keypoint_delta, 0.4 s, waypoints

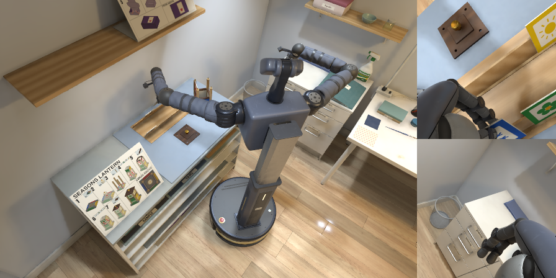R 576 1097 1472, 0 100 -1, 22 1 98, 26, tips 15 26 124, 24 67 125, 6 68 125, -10 40 66, -21 39 59. L -284 1274 1287, -37 88 29, -69 -47 55, 0, tips 15 -42 124, 24 -52 125, 7 -54 125, -10 -41 57, -22 -41 52. Base. Camera 1415, 3 79 61, 100 -4 0

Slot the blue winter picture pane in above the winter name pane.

R500500500501501505500500496t500500500i500500500m500499500r500500499l500500500 L544433525495509460502507469t507460476i494522489m498517489r499498498l500499499 B500500500
